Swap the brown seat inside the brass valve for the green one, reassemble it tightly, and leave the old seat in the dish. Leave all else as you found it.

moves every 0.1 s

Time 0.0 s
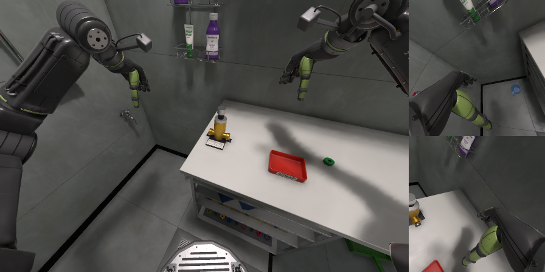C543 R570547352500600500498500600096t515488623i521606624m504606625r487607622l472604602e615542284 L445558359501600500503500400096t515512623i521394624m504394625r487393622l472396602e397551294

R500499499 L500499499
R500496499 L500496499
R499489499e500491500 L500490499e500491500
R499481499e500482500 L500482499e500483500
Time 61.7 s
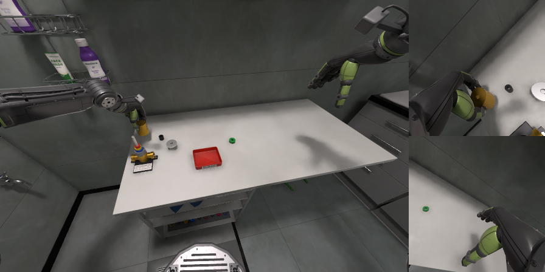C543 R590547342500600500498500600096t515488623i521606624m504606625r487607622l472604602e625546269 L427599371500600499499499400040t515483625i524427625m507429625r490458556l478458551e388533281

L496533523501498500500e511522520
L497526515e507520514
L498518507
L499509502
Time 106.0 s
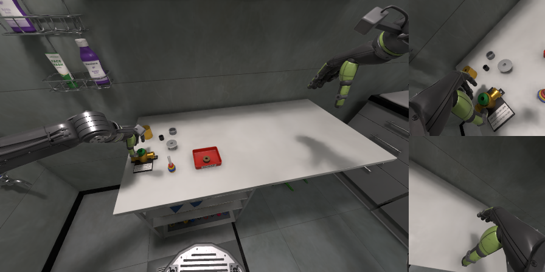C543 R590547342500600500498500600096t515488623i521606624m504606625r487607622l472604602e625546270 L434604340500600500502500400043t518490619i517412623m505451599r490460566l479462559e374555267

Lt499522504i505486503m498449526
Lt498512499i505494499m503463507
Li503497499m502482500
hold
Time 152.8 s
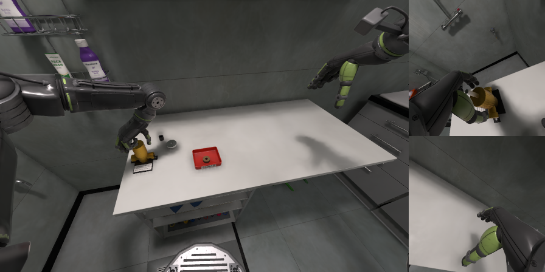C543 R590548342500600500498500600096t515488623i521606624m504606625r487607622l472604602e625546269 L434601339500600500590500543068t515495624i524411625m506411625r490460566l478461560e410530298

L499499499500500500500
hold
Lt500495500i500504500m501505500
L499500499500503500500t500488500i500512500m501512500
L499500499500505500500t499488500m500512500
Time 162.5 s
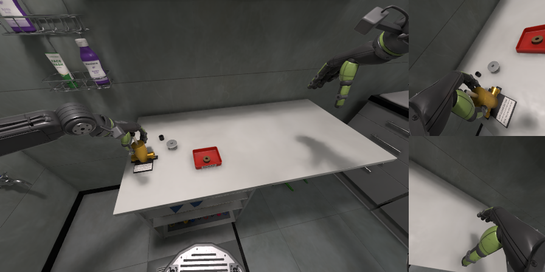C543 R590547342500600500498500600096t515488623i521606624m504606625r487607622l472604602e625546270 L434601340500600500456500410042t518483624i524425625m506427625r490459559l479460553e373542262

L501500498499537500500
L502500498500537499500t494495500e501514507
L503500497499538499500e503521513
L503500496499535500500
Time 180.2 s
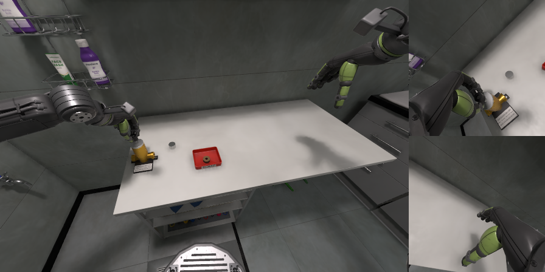C543 R590548342500600500498500600096t515488623i521606624m504606625r487607622l472604602e625546270 L433590341503600500502500400016t514472624i524440626m506441624r490457556l478458551e375539265

L500511498
L500507499
hold
Lt502493499
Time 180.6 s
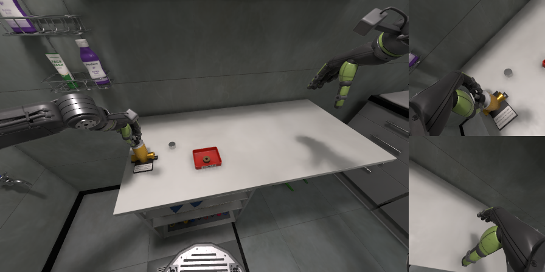C543 R590548342500600500498500600096t515488623i521606624m504606625r487607622l472604602e625546270 L433593341503600500502500400016t514472624i524440626m506441624r490457556l478458551e375541265

hold
hold
L500499499500502500500t501497499i499502499m500501499
L500499499500504500500t499500500i500501500m500501500
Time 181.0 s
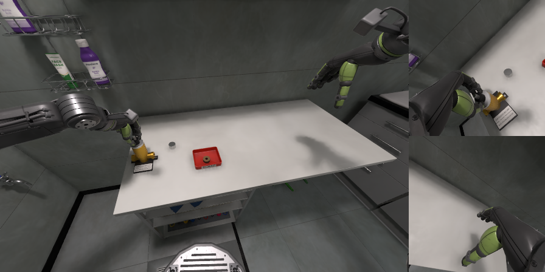C543 R590548342500600500498500600096t515488623i521606624m504606625r487607622l472604602e625546270 L433593341503600500500500400017t514472624i524439626m506441624r490457556l478458551e375541265

L500498499500504500500t500502500i500498500m500498500
L500497499t500504500i500496500m500495500
L500493499t500510499i500486499m500486500r500501502l500501501e500494498
L500488499t501521500i500476500m500476501r500500504l500502504
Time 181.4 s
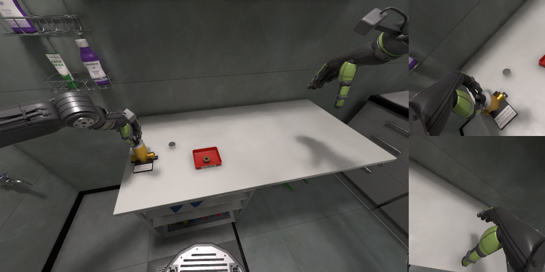C543 R590548342500600500498500600096t515488623i521606624m504606625r487607622l472604602e625546270 L434592341503600499497500400027t514477624i524434626m506435624r490457556l478459551e375540265

L503486501i500478500m500477501r500501504l500501503
L508488504501500501500r500503504l501501505
L516494510501500502500r500502504l501501504
L523501515500499502500t500501500r500501505l501501504
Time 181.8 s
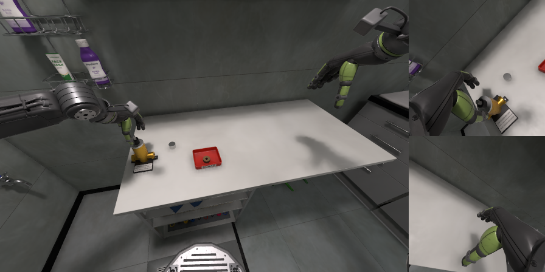C543 R590548342500600500498500600096t515488623i521606624m504606625r487607622l472604602e625546270 L436588342502600500497500400066t515494624i524413626m506413625r490459561l478460556e378537269

L527514517
L529526517500498501500
L528534517r500500501l500500501e525505533
L527536516501499500500e524508530
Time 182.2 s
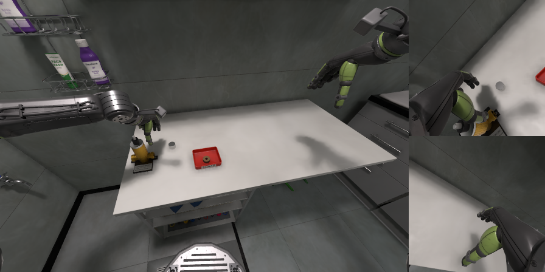C543 R590548342500600500498500600096t515488623i521606624m504606625r487607622l472604602e625546270 L449598351499600499499499400068t515495624i524412626m506412625r490460565l479461559e388536283

L525535515501499499500e523512527
L523532514501499499500e523515525
L516524510e518512518
L511514506
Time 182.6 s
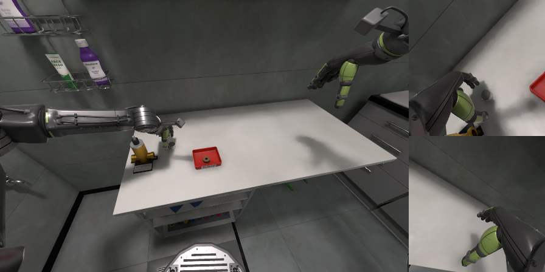C543 R590548342500600500498500600096t515488623i521606624m504606625r487607622l472604602e625546269 L459612357500600500501500400068t515495624i524412626m506412625r490460566l478461560e397542293

L504506502500499500500
L500501500
L499499499
hold
L499500499t500494500i500505500m500506500
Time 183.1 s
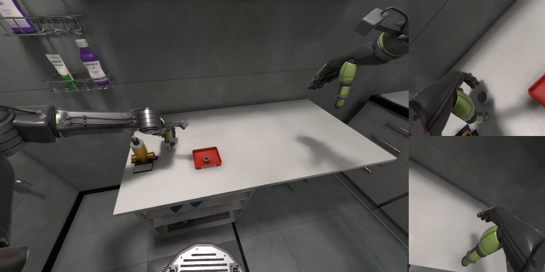C543 R590548342500600500498500600096t515488623i521606624m504606625r487607622l472604602e625546269 L461614358500600500501500400068t515495624i524412626m506412625r490460566l478461560e399543295

L499505499t500488500i500511500m500512500
L499510499t500488500i500512500m500512500
L499512500t500489500i500512500m501512500
L499511500t500490500i500513500m501512500
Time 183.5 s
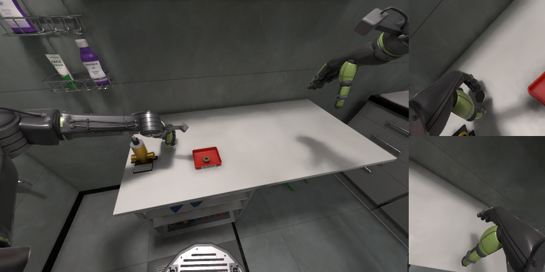C543 R590548342500600500498500600096t515488623i521606624m504606625r487607622l472604602e625546269 L461618359500600500502500400042t515482624i524425626m506425626r490460566l478461560e399545295

L499507499t500491500i500513500m500512500
Lt500490500i499506500m500506500
Lt500497500
Lt501494498i499504498m500503498r500500499l501500499
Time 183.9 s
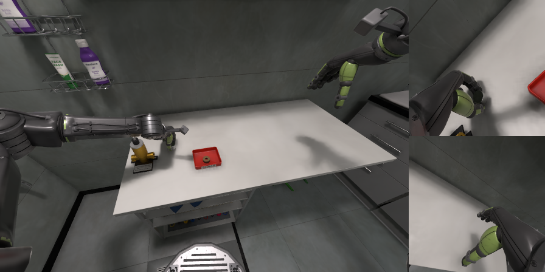C543 R590548342500600500498500600096t515488623i521606624m504606625r487607622l472604602e625546269 L460620359500600500501500400026t514475625i524433626m507434626r490460566l478461560e399546295

Lt502487496i499509497m499507497r500500497l501500497
L499498499t502481494i499511497m499509496
L499494499r500500497l501500497
L498488499t502481495i498512497m500509497r500500497l501500497
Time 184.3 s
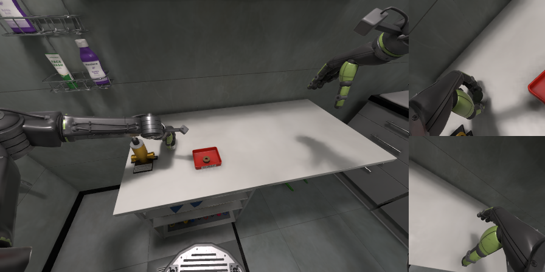C543 R590548342500600500498500600096t515488623i521606624m504606625r487607622l472604602e625546269 L460619358500600500502500400023t515474624i524434625m506436625r490460563l479461557e399546295

L494477497t502485496i498511497m500508497
L490466495t501488497i498509498m500506498r500500497l500500498e489482488
L483459491l500500498e484480482
L478456488t501487497i499509498r500499497l500499498e480481477
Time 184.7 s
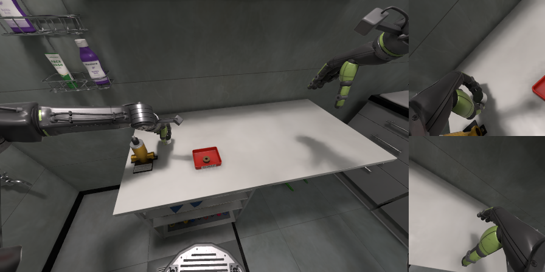C543 R590548342500600500498500600096t515488623i521606624m504606625r487607622l472604602e625546269 L456606356500600500501500400024t515475624i524435626m506436625r490460559l479461554e394539290

L476456487l500499498e480482475
L475456487500500500500t501485496i499510497m500507498e481485474
L473459487t502482495m500508497r499499499l500499499e481489473
L472464485t502480495i498512497
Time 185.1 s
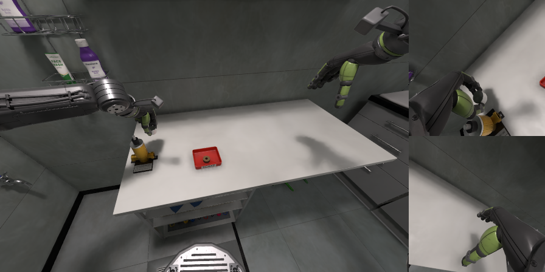C543 R590548342500600500498500600096t515488623i521606624m504606625r487607622l472604602e625546270 L445587351500600500501500400024t514475624i524435626m506437625r490459557l479460552e385533278

L469475484t502483496i498510497m500507497r500499499l500499499
L467487483t502487497i499508498m500505498r500499499l500499499
L472495486
L481500490r500499499
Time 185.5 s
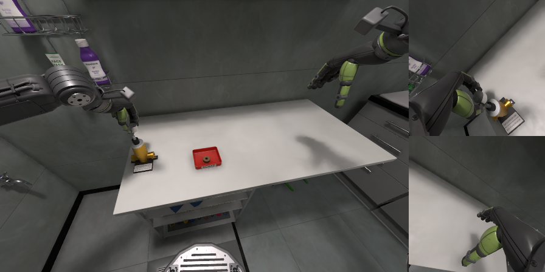C543 R590548342500600500498500600096t515488623i521606624m504606625r487607622l472604602e625546270 L432580344500600500501500400024t514475624i524435626m506436625r490458556l478458551e377535267

L491501495
hold
hold
hold
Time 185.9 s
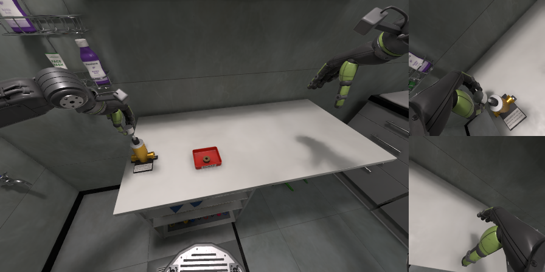C543 R590548342500600500498500600096t515488623i521606624m504606625r487607622l472604602e625546270 L430581343500600500501500400024t514475624i525435626m506436625r490457556l478458551e376536265

L504500496
L507500493501500500500
L507501493
L505501495501500500500
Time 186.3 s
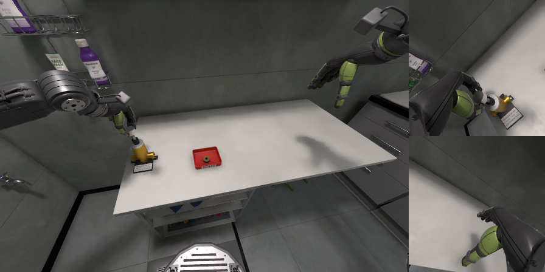C543 R590548342500600500498500600096t515488623i521606624m504606625r487607622l472604602e625546270 L432582341500600501501501400024t514475624i525435626m506436625r490457556l478458551e376536265

L503502496
L501503498
L500504499
L500504499
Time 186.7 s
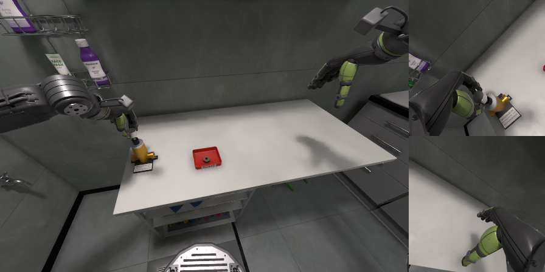C543 R590548342500600500498500600096t515488623i521606624m504606625r487607622l472604602e625546270 L433583341500600501501501400024t514475624i525435626m506436625r490457556l478458551e376537265

L500505498i498509497
L500506498
hold
L499500499
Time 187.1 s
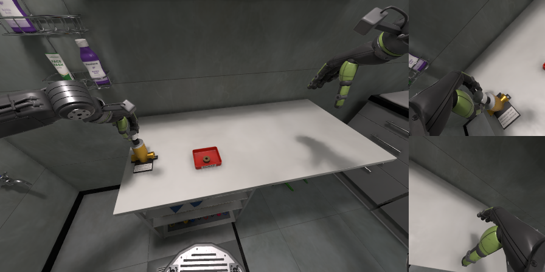C543 R590548342500600500498500600096t515488623i521606624m504606625r487607622l472604602e625546270 L433586340500600501501501400024t514475624i524435626m506436625r490457556l478458551e375538265

hold
L500499499
hold
L500500499e501497500
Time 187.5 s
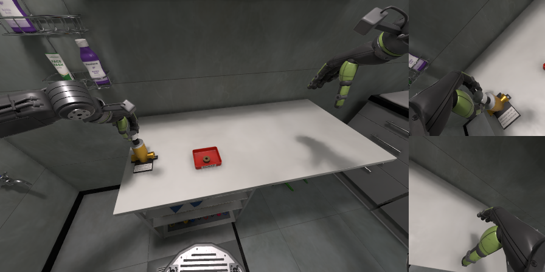C543 R590548342500600500498500600096t515488623i521606624m504606625r487607622l472604602e625546270 L433586341500600501501501400024t514475624i524435626m506436625r490457556l478458551e375538265

L500502499e501497500
L500503499
L500502499
L499501499
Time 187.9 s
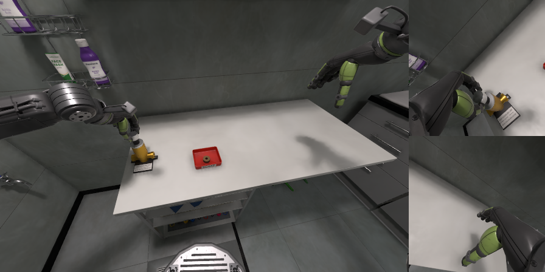C543 R590548342500600500498500600096t515488623i521606624m504606625r487607622l472604602e625546270 L433587341500600501501501400024t514475624i524435626m506436625r490457556l478458551e376537265

Lt502485496
Lt503483496i498510497m500506498
Lt503481495i498511496m500507497
Li498512496m500508497
L500500499500499500500t502487497i499508498m500505498
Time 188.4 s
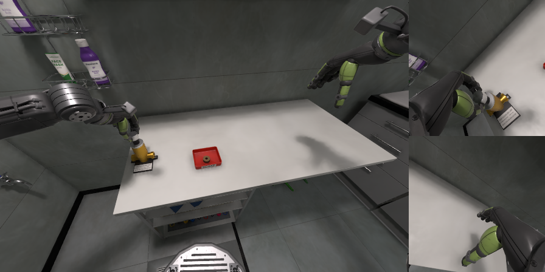C543 R590548342500600500498500600096t515488623i521606624m504606625r487607622l472604602e625546270 L433587341500600501501501400023t515475624i524436625m507437625r490457556l478458551e375537265

L500499499500497500500t500497500i500502500m500501500
L500499499500496500500t500502500i500498500m500498500
L500499499501497500500t500504500i500496500m500496500
L499497499t500506500i500491500m500491500r500500501l500500501
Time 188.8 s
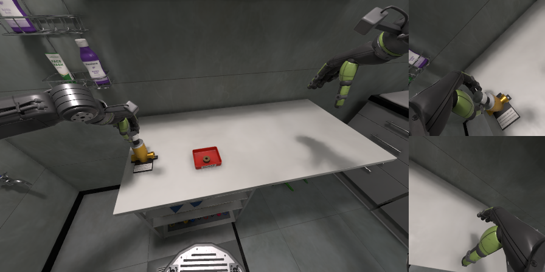C543 R590548342500600500498500600096t515488623i521606624m504606625r487607622l472604602e625546270 L433587341500600502506502400030t514478624i524432626m507433625r490457556l478458551e376537266

L499491499500499500500t501510500i500488500m500487500r500500503l500501504
L500485498t501505500i499492500m500491500r500503505l501503504
L501482494r500502506l500501504
L500483488t500499500r500501503
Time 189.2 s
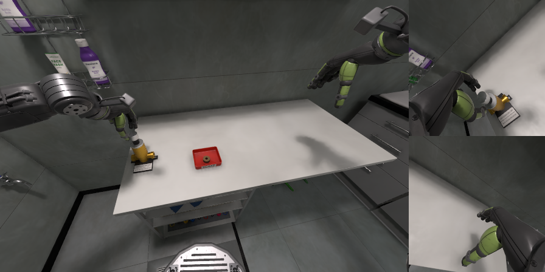C543 R590548342500600500498500600096t515488623i521606624m504606625r487607622l472604602e625546270 L433581339500600502506502400046t515484624i523423626m507423625r490460561l478460555e376535265

L501491482r500500502l500500502
L501501480r500500502
L500508486l501500502
L500511493r500500502
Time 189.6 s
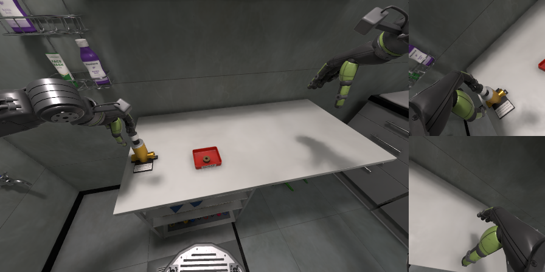C543 R590547342500600500498500600096t515488623i521606624m504606625r487607622l472604602e625546270 L434582333500600502506502400046t515484624i523423626m507423625r490460564l478460557e374537261

L500511498r500500502l500500502
L500512499r500500502
L499515499i501500500
L499519498m499499501l501500501
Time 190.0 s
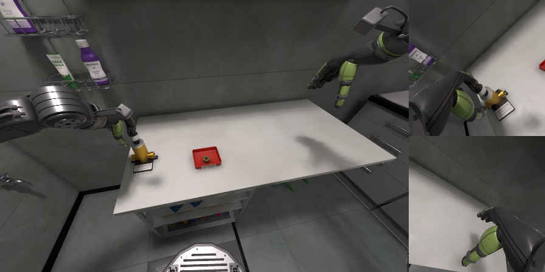C543 R590547342500600500498500600096t515488623i521606624m504606625r487607622l472604602e624546271 L434583334500600506507506400044t515484624i523424625m507424624r490460566l478461559e373538262

L499520498e500501502
L498521498
L498521498i501498501m500497502
Li502498501m500497503
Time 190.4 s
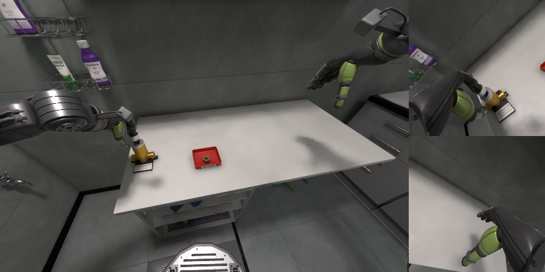C543 R590548342500600501498499600096t515488623i521606624m504606625r487607622l472604602e624546271 L434584334500600508507508401044t515484624i523424624m506425624r490460566l479460560e373538261

Li502497502m500496503
L498521498
L498519498t500498500i501498501m500498502
L499515498t500493499i500501500m500501501r500500499l500500499
L499508499t501488498i500504500m500504500r500500497l500500497
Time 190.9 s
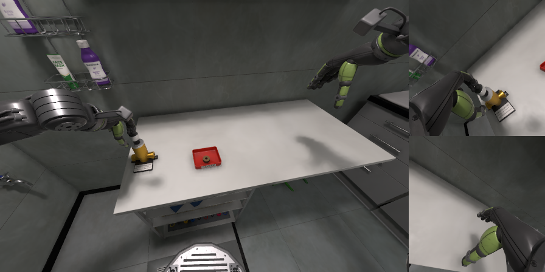C543 R590548342500600500498500600096t515488623i521606624m504606625r487607622l472604602e625546271 L434583334500600507507507400039t515480624i523425625m506425624r490460565l479460559e373538261

L498499501t500501500i501500501m500500501r500500499l500501500
L499493506r500500501
L500493514m500498501l500500502
L500498518
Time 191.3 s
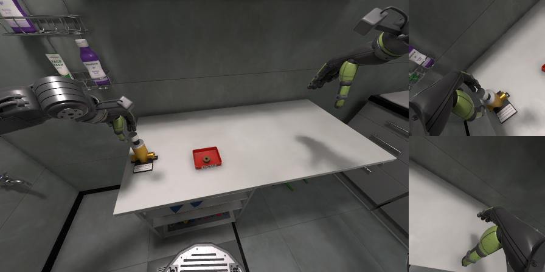C543 R590548342500600500498500600096t515488623i521606624m504606625r487607622l472604602e625546270 L434582337500600502507502400042t515482624i524425626m507425625r490460566l479461560e375536263

L500508512
L499514506
L499514501
L500509499e501500501
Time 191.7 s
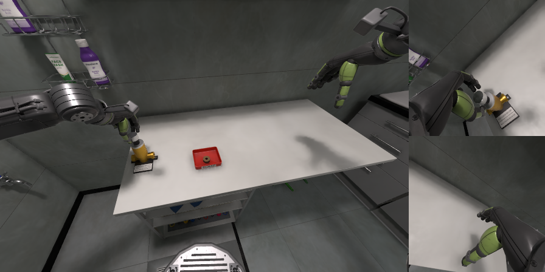C543 R590548342500600500498500600096t515488623i521606624m504606625r487607622l472604602e625546270 L434587340500600501506501400042t515482624i524425626m507425625r490460566l479461560e376537266

L500504499
hold
L500499499
hold
Lt500491500i500509500m500509500
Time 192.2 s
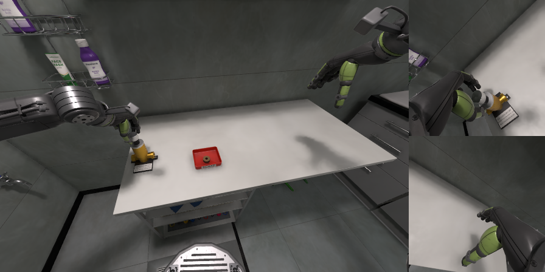C543 R590548342500600500498500600096t515488623i521606624m504606625r487607622l472604602e625546270 L434588340500600502506502400042t515482624i524425626m507425625r490460566l479461560e376537266

Lt500487500i500513500m500512500
Lt500488500i500512500m500512500
Lt500499500i500504499
Lt500499499i499502499m500501499l500500499
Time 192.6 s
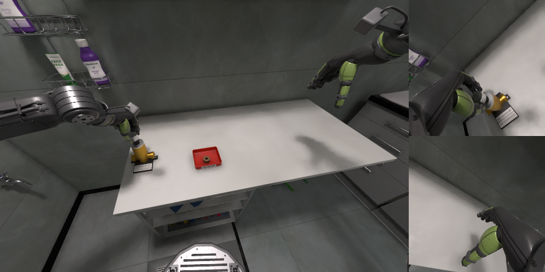C543 R590548342500600500498500600096t515488623i521606624m504606625r487607622l472604602e625546270 L434588340500600502506502400026t515475625i525434626m507434627r490460566l479461560e376537266

Lr500500499
Lr500500498l500500498
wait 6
L499498499
L499497499
